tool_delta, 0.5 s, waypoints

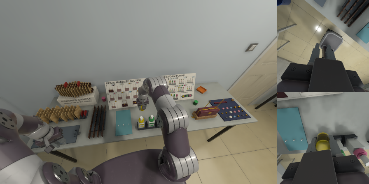R 34 756 522, 0 100 2, 97 0 24, 39. L -438 615 184, 1 100 0, 85 0 53, 22. Base. Camera 915, 0 73 69, 100 0 0

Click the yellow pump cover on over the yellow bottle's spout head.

R411469446500498500498 L500500500500500500500 B500500500
